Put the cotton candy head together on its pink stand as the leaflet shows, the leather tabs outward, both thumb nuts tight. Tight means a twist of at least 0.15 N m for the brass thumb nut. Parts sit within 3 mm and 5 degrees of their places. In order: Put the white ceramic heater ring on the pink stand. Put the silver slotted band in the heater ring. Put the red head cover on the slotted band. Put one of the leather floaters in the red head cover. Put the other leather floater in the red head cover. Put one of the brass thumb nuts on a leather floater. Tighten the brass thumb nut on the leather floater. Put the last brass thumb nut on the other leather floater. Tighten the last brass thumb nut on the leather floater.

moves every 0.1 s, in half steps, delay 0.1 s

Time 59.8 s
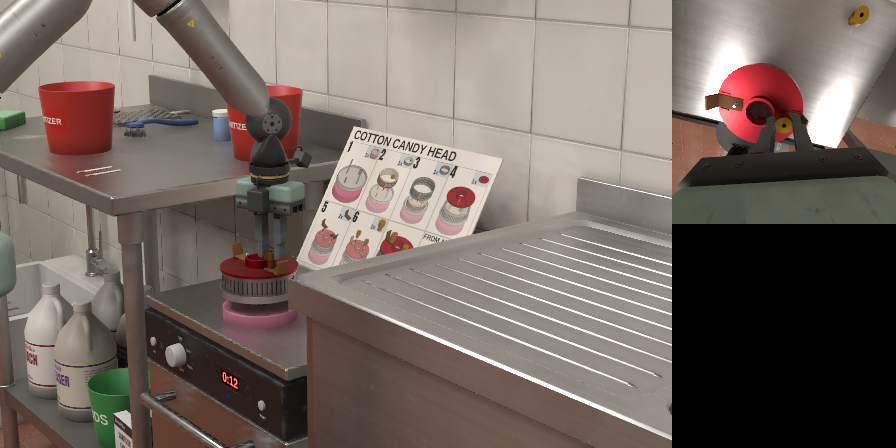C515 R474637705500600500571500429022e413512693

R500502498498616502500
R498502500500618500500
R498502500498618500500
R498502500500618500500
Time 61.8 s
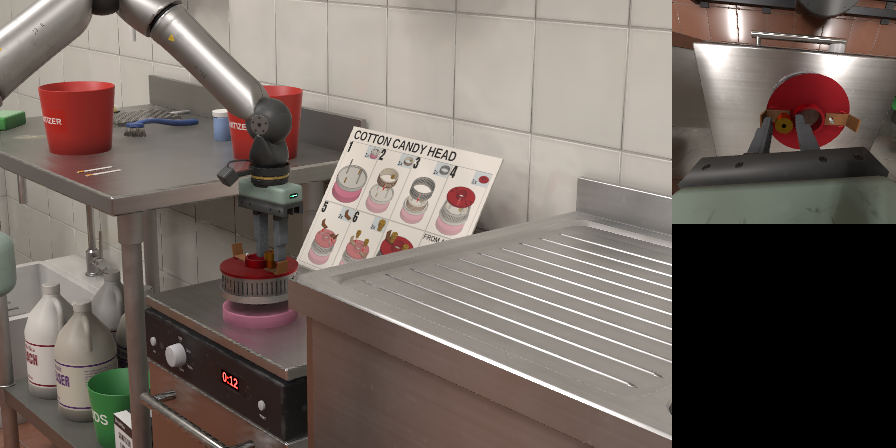C515 R474637705500600500427500569032e404524724

R500500500500490500500
R500500500500450500500
R500498500500406500500
R500498500500386500500
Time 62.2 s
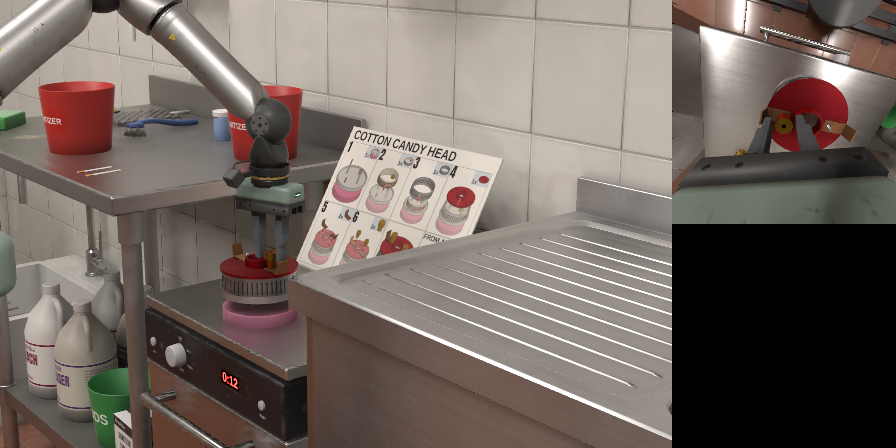C515 R474637705500600500407500537032e405521720

R500500500500382500500
R500500500500382500500e511482465
R500498500500384500500
R500500500500384500500
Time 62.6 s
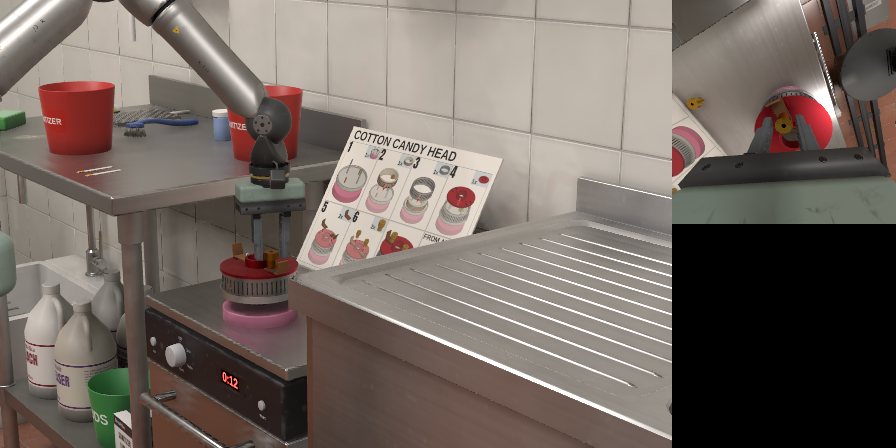C515 R474637705500600500413500451032e407517712

R500500500500382502500
R500500500500382502500
R500500500502384500500
R500500500502384500500
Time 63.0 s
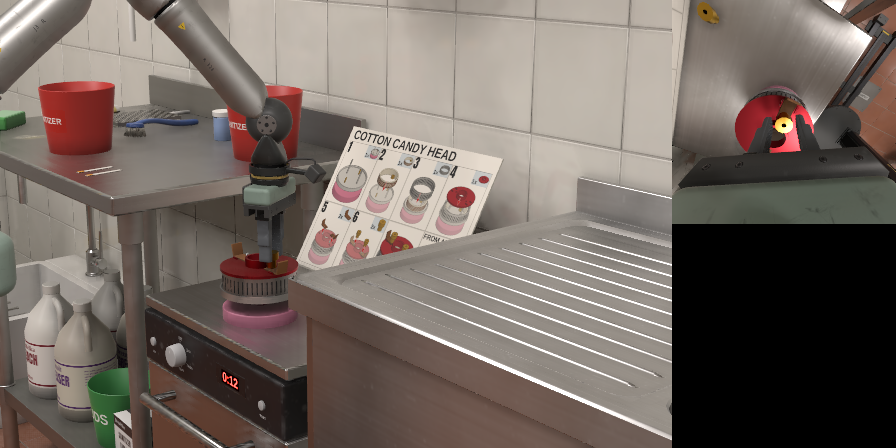C515 R474637705500600500485500401032e410514702

R500500500500382500500
R502500500500382500500
R500498500500384500500
R500500500500384500500
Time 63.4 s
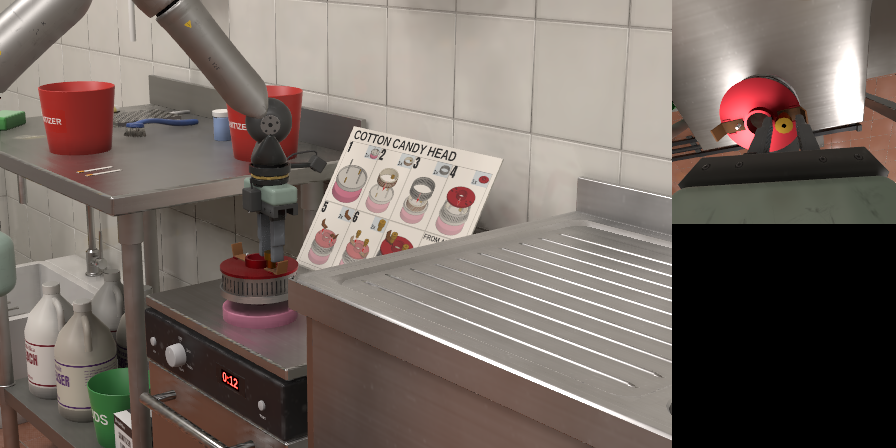C515 R474637705500600500568500427032e413512693

R500500500500384500500
R500500498500382500500
R500500500500382500500
R500500500500384500500e511504465
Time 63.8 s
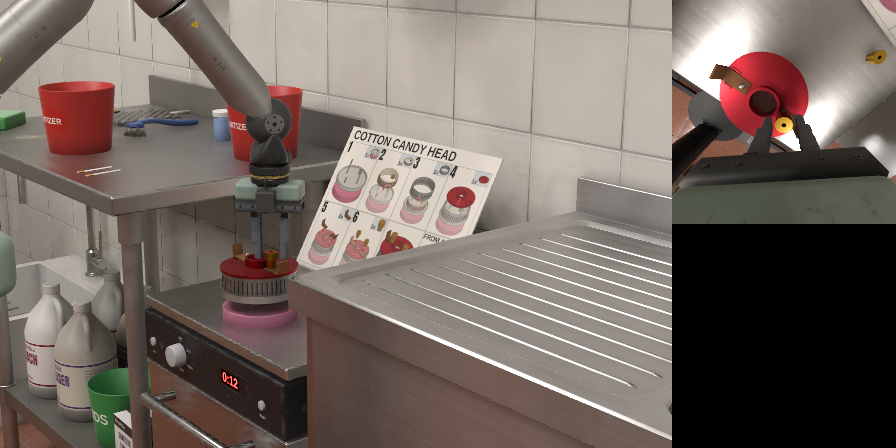C515 R474637705500600500600500508032e416512683

R500502500500384502500
R498502500500382502500
R500500500502382500500
R500498500502384500500
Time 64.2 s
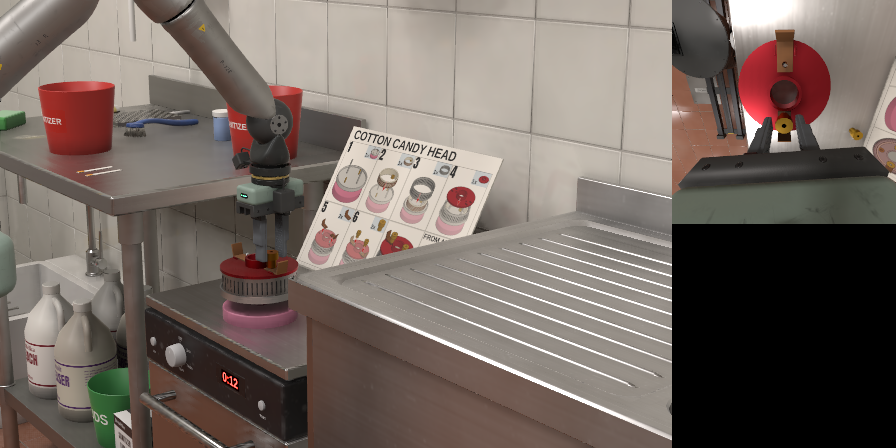C515 R474637705500600500556500583032e418514674

R500500500500392500500
R500502500500434500500
R500500500500478500500
hold
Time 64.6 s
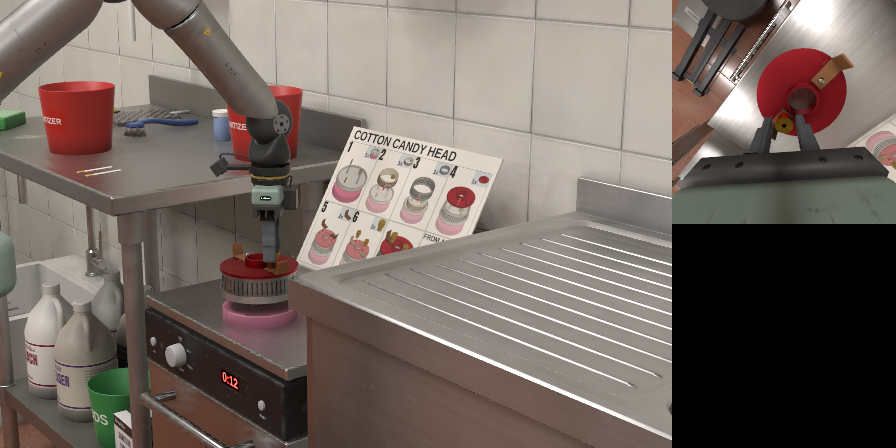C515 R474637704500600500507500600032e420515669

hold
R500500500500500500479
hold
hold
hold
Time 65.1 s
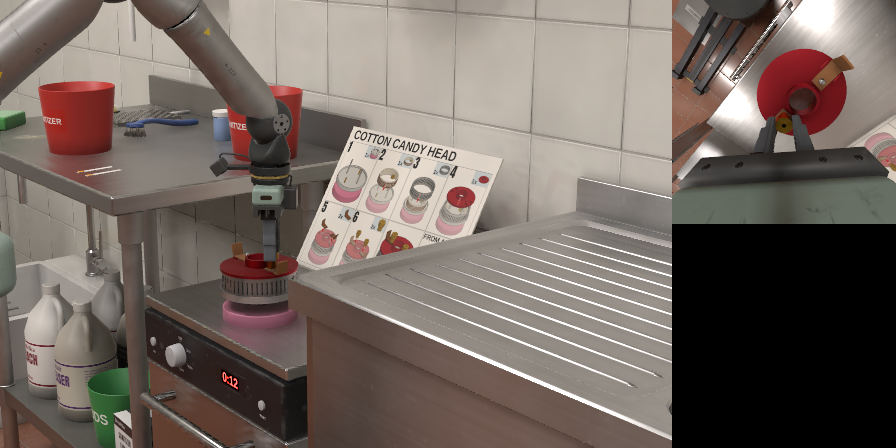C515 R474637705500600500507500600023e420515669

R500500500500528500500
R500500500500576500500
R500500500500608500500
R500500500500616500500
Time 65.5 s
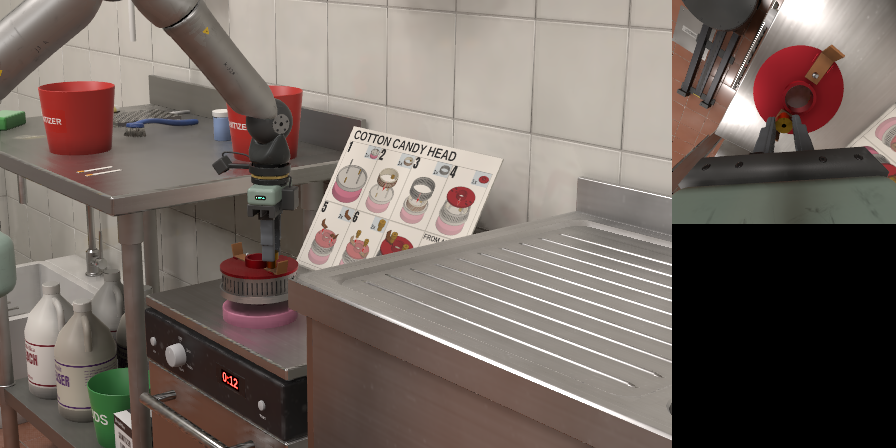C515 R474637705499600500543500590023e419514673

R500500500500616500500
R500500500498616500500
R500500500498618500500
R500500500498618500500
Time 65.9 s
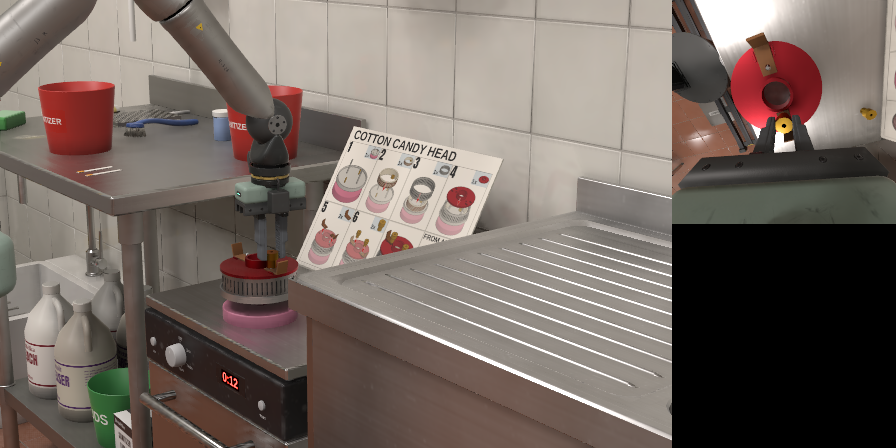C515 R474637705500600500597500523022e416512682

R500500500498616500500e487498550
R500500500498616500500
R500500500498618500500
R500500500498618500500
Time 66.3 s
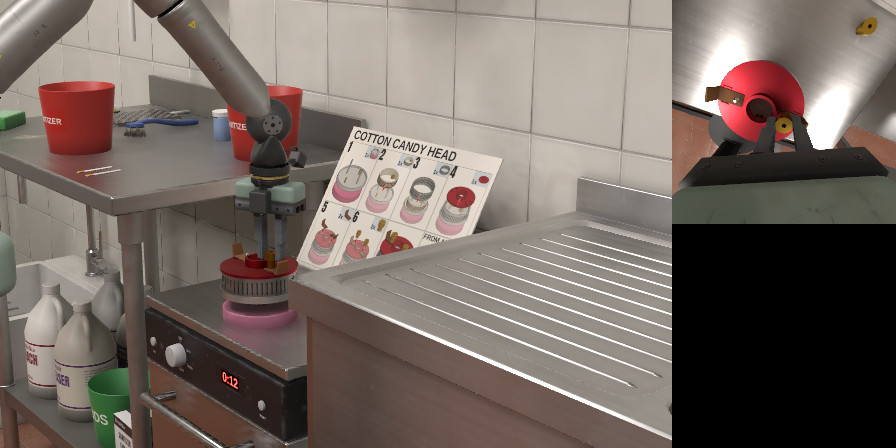C515 R474637705500600500578500438022e413512692

R500500500498618500500
R500500500500616500500
R500500500500616500500
R500500500498618500500
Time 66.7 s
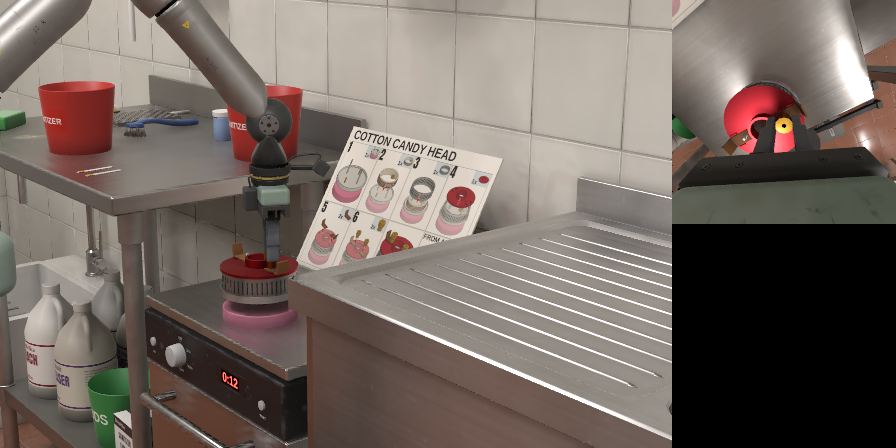C515 R474637705500600500500500400022e411513702

R500500500498618500500
R500500500500616500500
R500500500500616500500
R500500500498618500500e486522548
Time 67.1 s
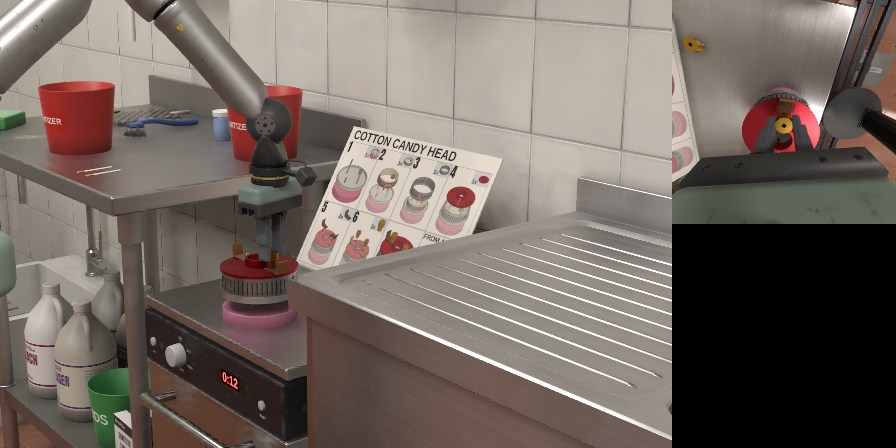C515 R474637705500600500422500438022e408516711

R500500500498618500500
R500500500500616500500
R500500500500616500500
R500500500498618500500
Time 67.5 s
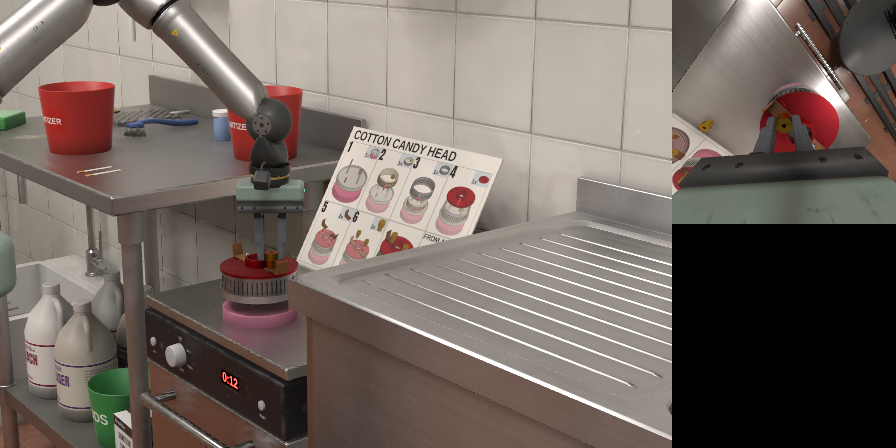C515 R474637705500600500403500522022e405521720

R500500500498590500500
R500500500500544500500
hold
hold
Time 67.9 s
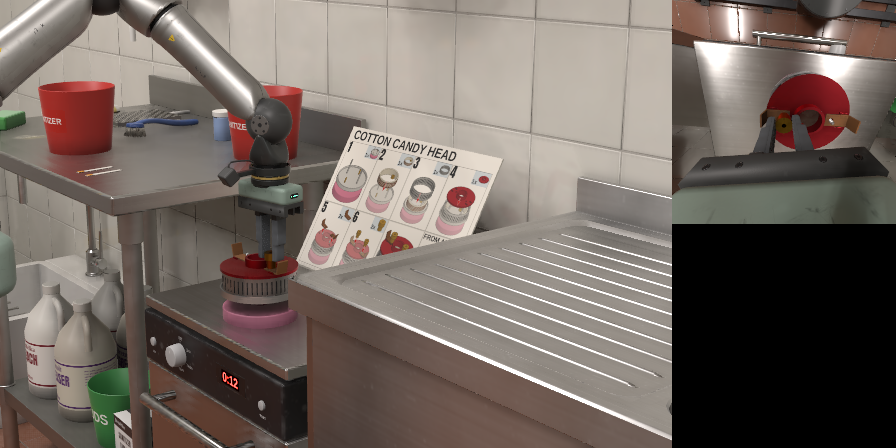C515 R474637705500600500428500569022e404524724

R500500500500498500510
hold
hold
hold
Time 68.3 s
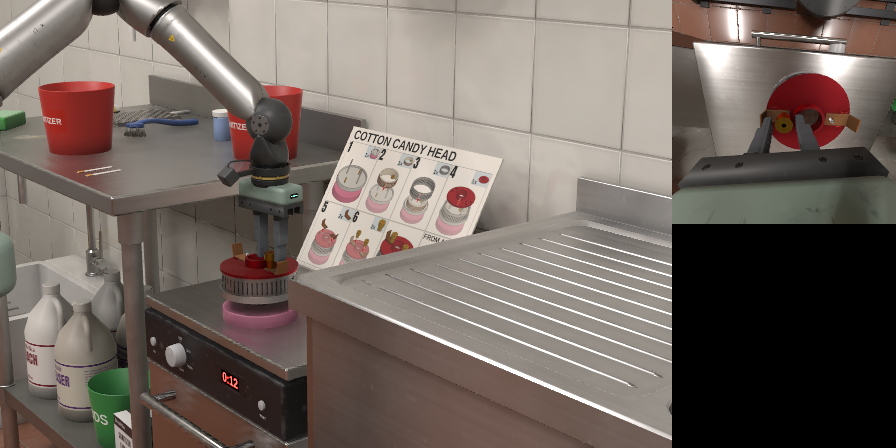C515 R474637705500600500427500568032e404524724

R500500500500492500500
R500500500500450500500e504494491
R500500500500406500500
R500500500500386500500
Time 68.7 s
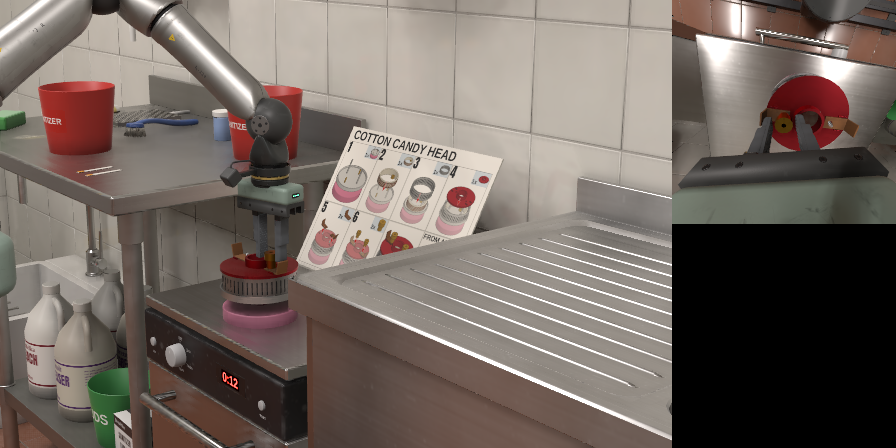C515 R474637705500600500412500547032e405522721

R500500498500384500500
R500500500500384500500
R500500500500382500500
R500500500500382500500
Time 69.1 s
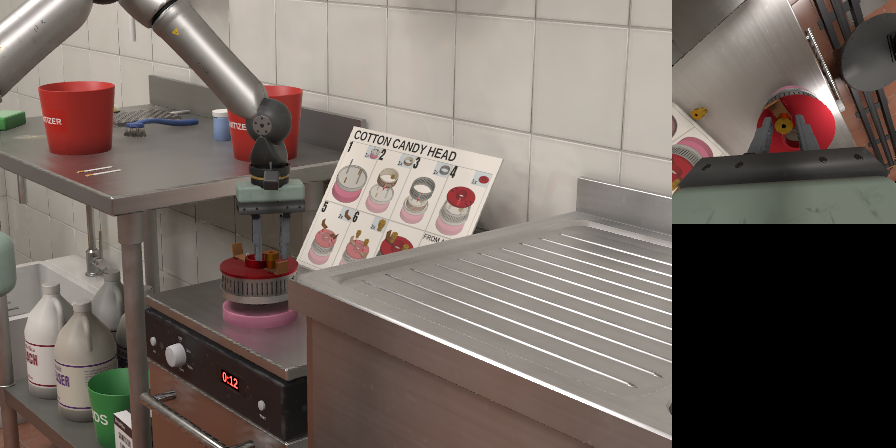C515 R474637705500600500408500461032e408517712

R500500500500382502500
R500500500500382502500
R500500500502384500500
R500498500502384500500
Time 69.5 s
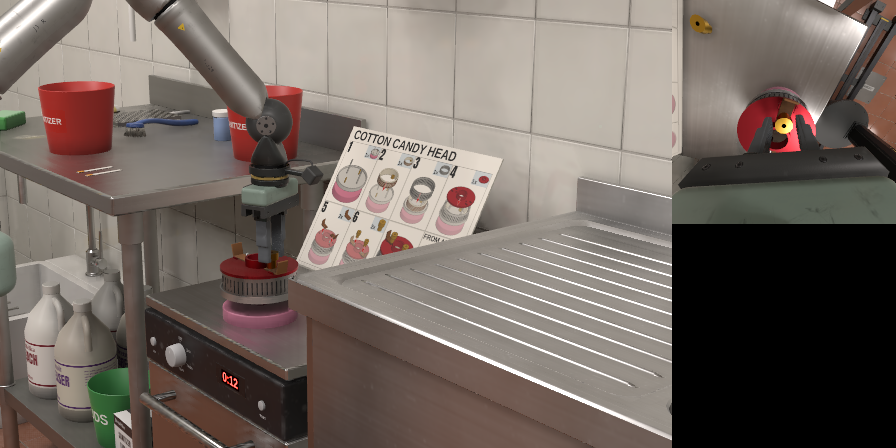C515 R474637705500600500474500403032e411514702

R500500500500382500500
R500500500500382500500
R500500500500384500500
R500500500500384500500
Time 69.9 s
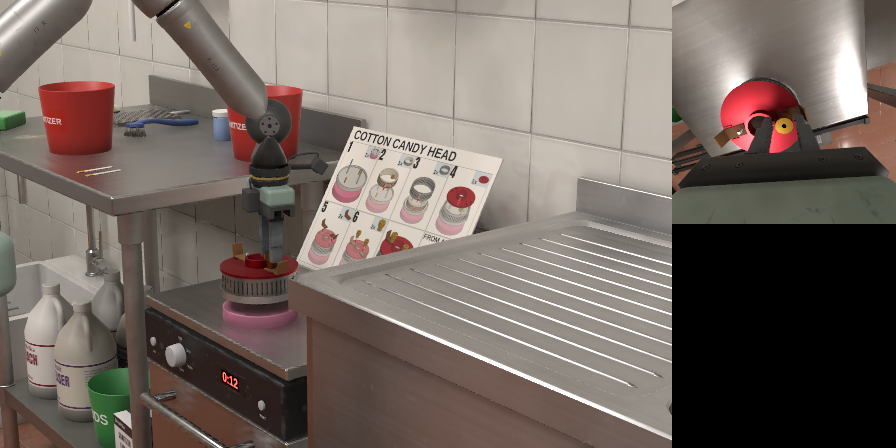C515 R474637705500600500560500420032e413512692

R500500500500384500500e511500465
R500500500500384500500
R498500500500382500500
R500500500500382500500
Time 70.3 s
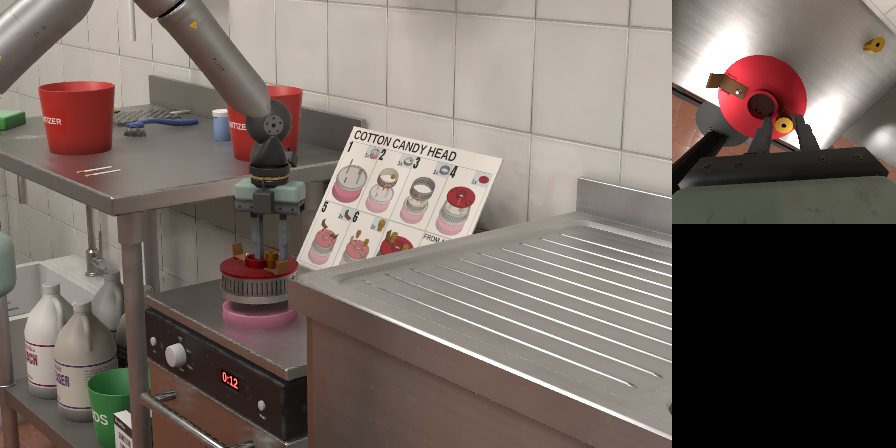C515 R474637705500600500600500496032e416512684

R500500500500384500500
R500500500500384500500
R500500498500382502500
R500500500500384502500
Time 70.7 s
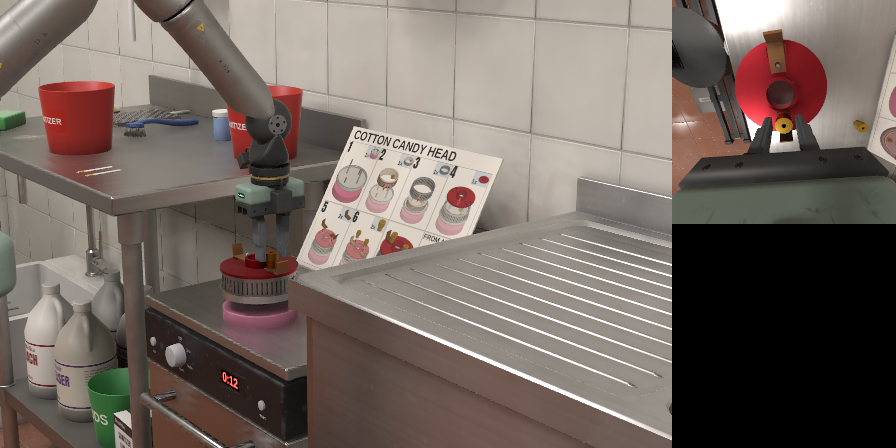C515 R474637705500600500565500576032e418514674

R500500500502392500500
R500500500502432500500
hold
R500500502500498500500
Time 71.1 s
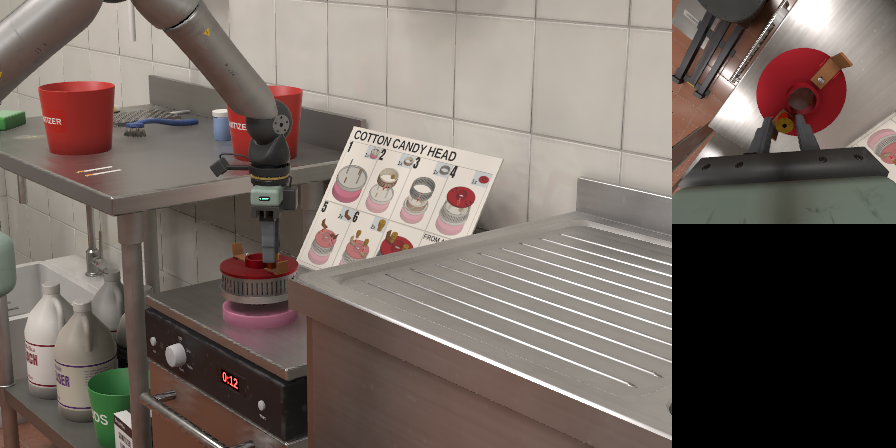C515 R474637704499600500507500600032e420515668

hold
R500500500500500500479
hold
hold
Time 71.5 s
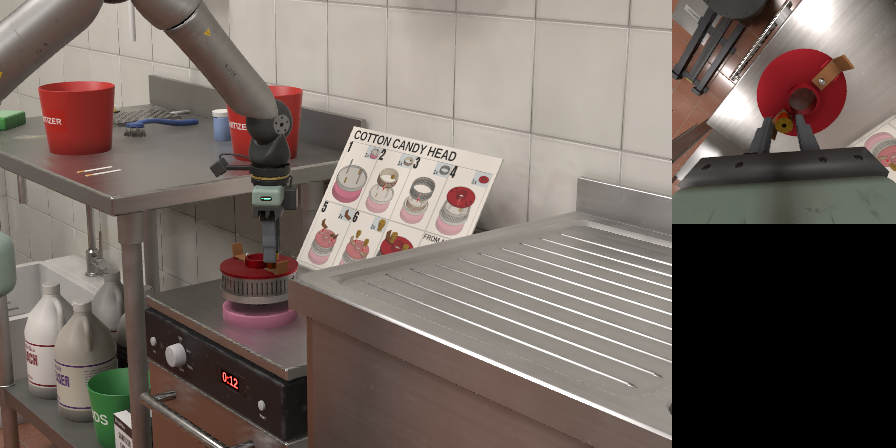C515 R474637705499600500506500600023e420515668

hold
R500500500500510500500
R500500500500550500500
R500502500500594500500
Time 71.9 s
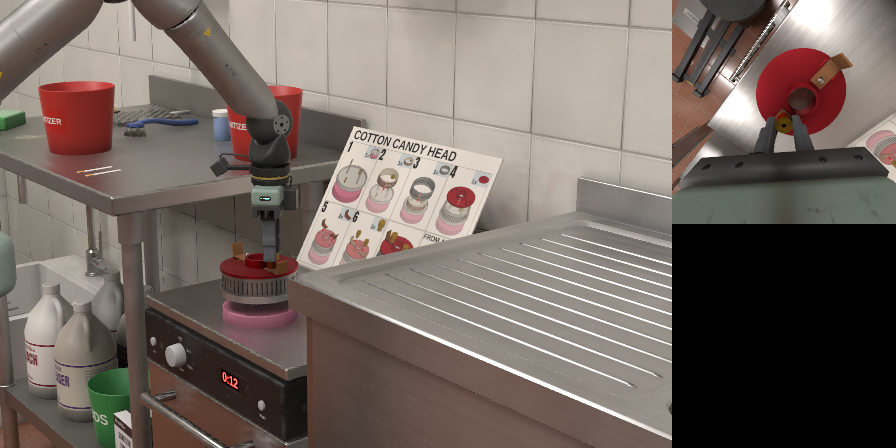C515 R474637705499600500523500597023e420515670

R500502500498614500500
R500502500498618500500
R500502500498618500500e485490551
R500502500498618500500
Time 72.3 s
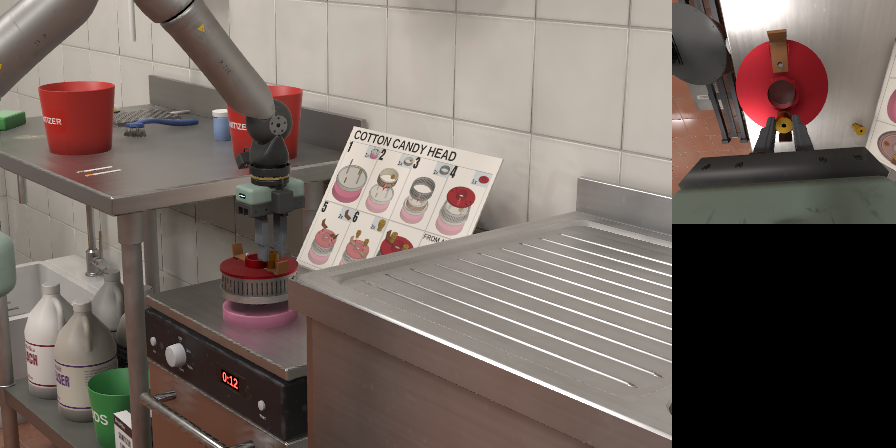C515 R474637705500600501590500544022e417513680

R500502500498616500500
R500502500498616500500
R500502500498618500500
R500502500498618500500
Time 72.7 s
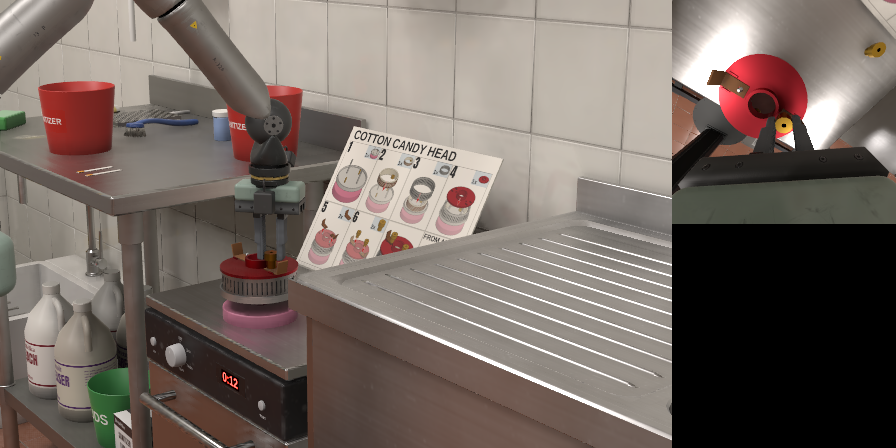C515 R474637705500600500590500457022e414512689

R500502500500616500500
R500502500500616500500
R500502500500618500500
R500502500500618500500
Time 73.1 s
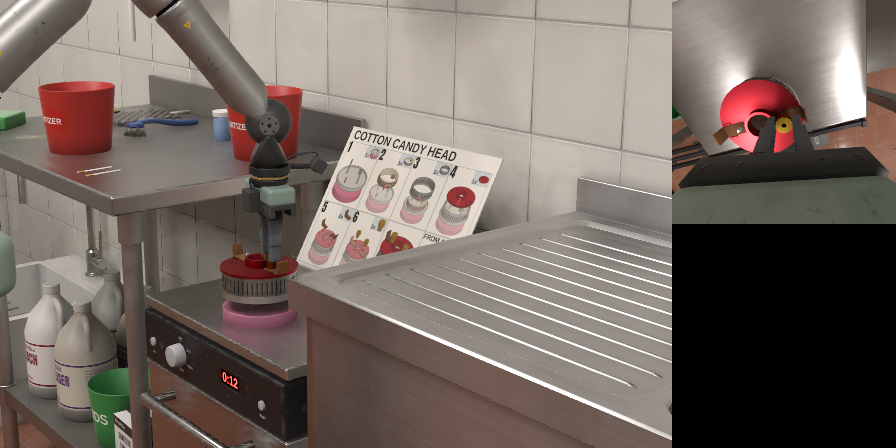C515 R474637705500600500522500403022e412513698

R500502500500618500500
R500502500500618502500
R500502500500616502500
R500502500498616500500e487518550
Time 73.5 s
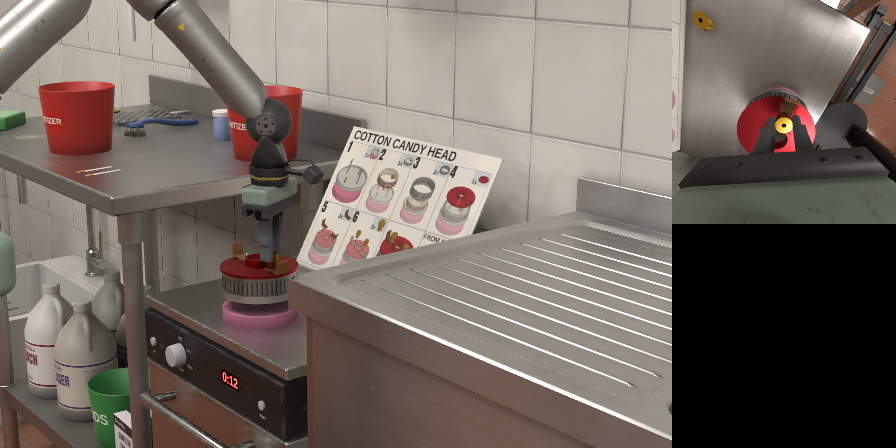C515 R474637705500600500438500422022e409515707

R500502500498618500500
R500502500498618500500
R500502500500616500500
R500502500500616500500
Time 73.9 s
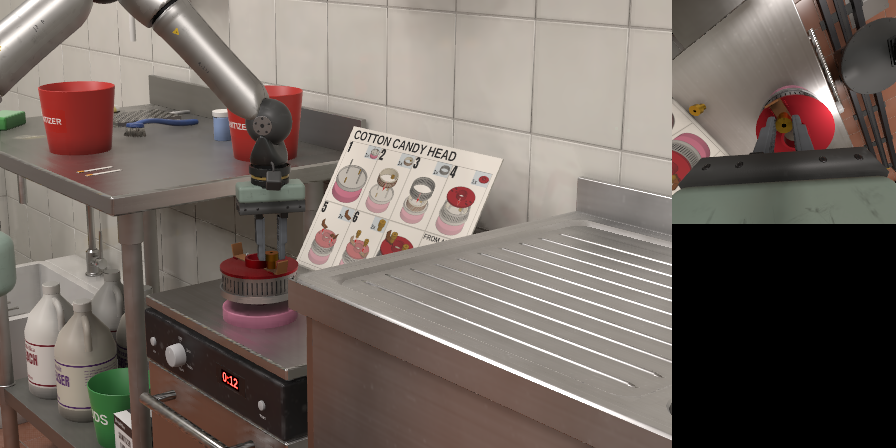C515 R474637705500600500400500500022e406519717

R500502500498618500500
R500502500498610500500
R500502500500568500500
hold
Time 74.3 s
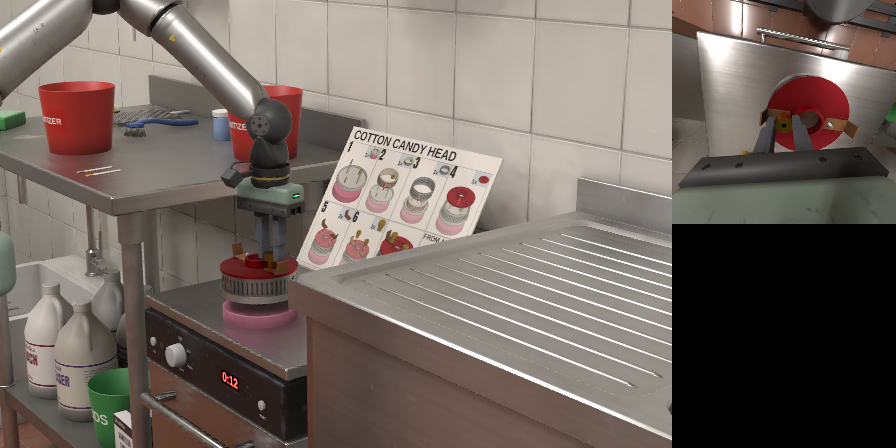C515 R474637705500600500426500568022e404524724

hold
R500502500500500500500
hold
R500502500500500500510
hold
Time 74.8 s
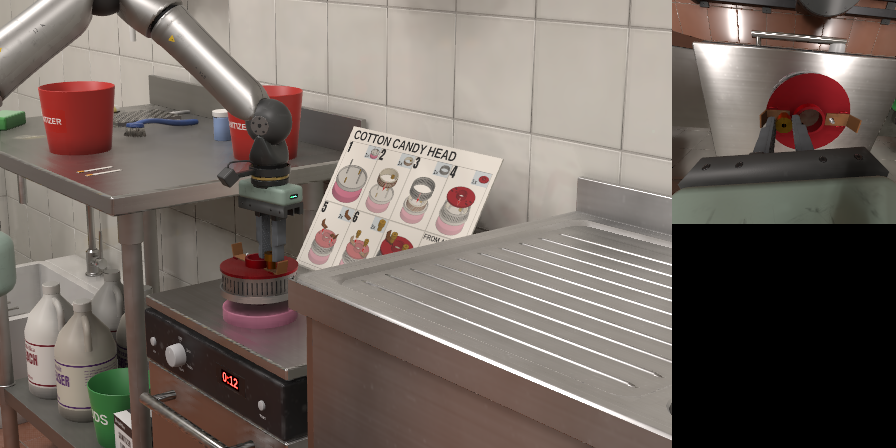C515 R474637705500600500427500569032e404524724

hold
hold
R500500500500492500500
R500500500500450500500e502492489
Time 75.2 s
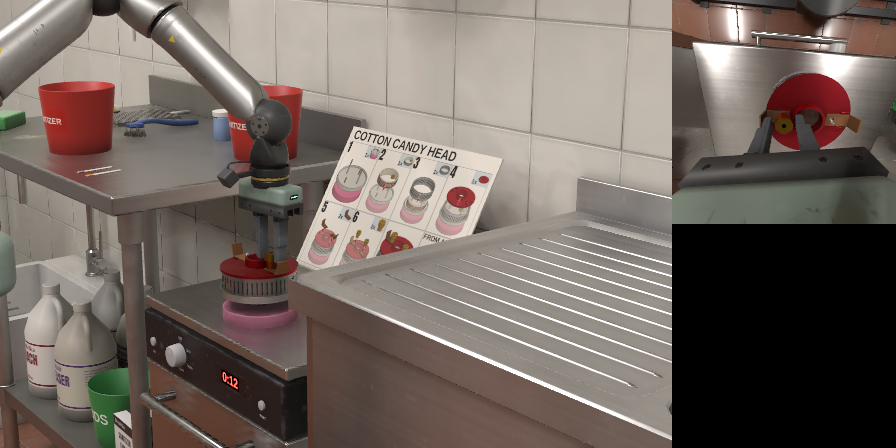C515 R474638705500600500426500567032e404524724

R500498498500406500500
R500498498500386500500
R500500500500382500500
R500500502500382500500
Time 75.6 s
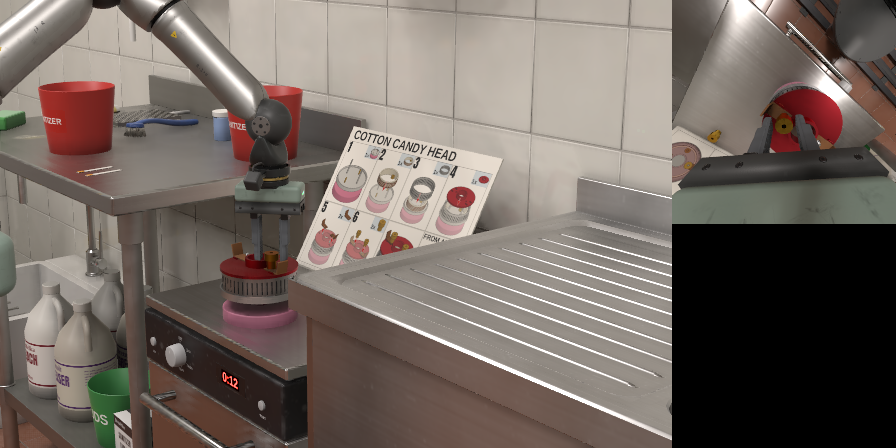C515 R474637704500600500400500493032e406519717

R500500500500382500500
R500498500500382500500
R500500500500384502500
R500500500500384502500
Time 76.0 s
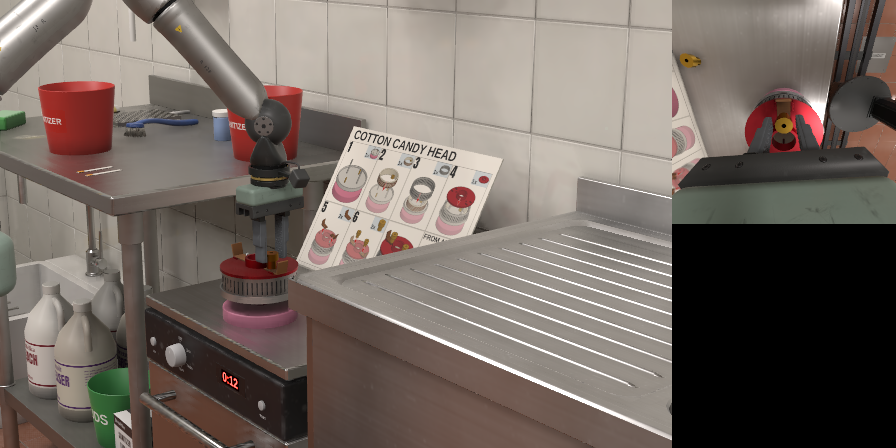C515 R474637705500600500443500418032e409515707

R500500500500382500500
R500498500502382500500
R500500500500384502500
R500500500500384500500e511496465
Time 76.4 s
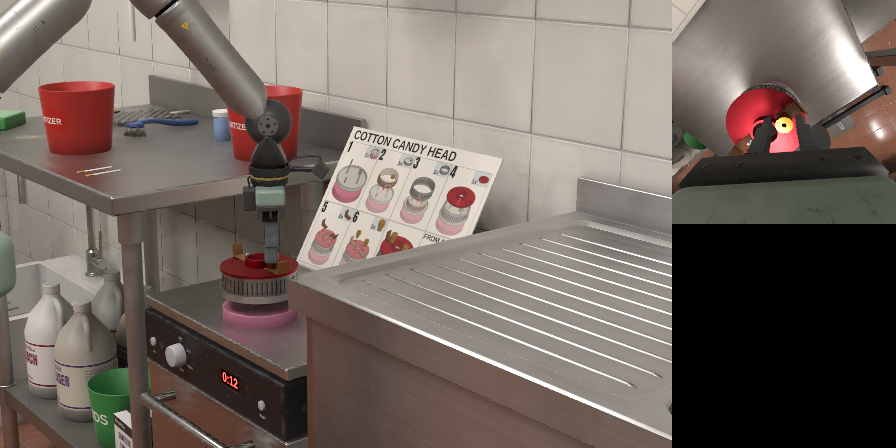C515 R474637704499600500529500404032e412513697

R500500500500382500500
R500500498500382500500
R500500500500384500500
R500500500500384500500
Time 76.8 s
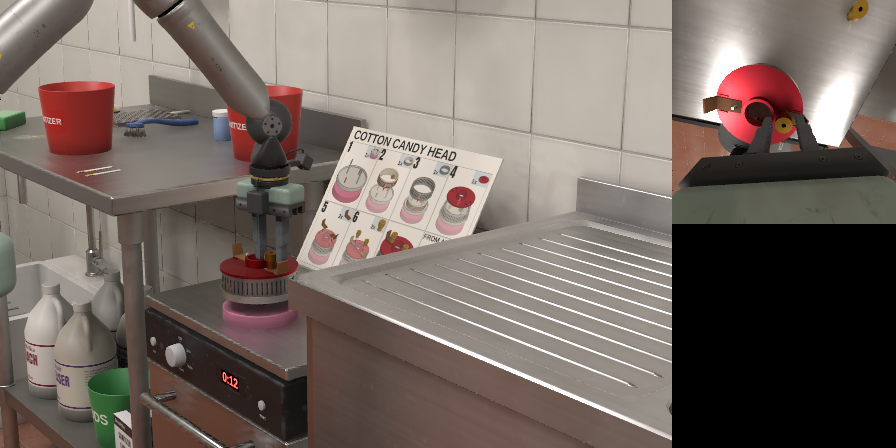C515 R474637705500600500593500463032e414512689

R500500500500382502500
R500502500500384502500
R500500500502384500500
R500500500502384500500
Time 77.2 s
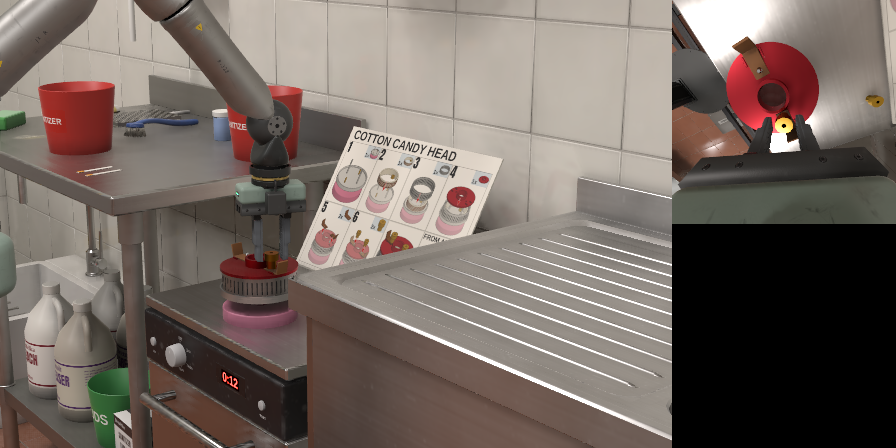C515 R474637705500600500586500550032e417513679

R500500500500382500500
R500500500500382500500
R500500500500392500500
R500500500500434500500
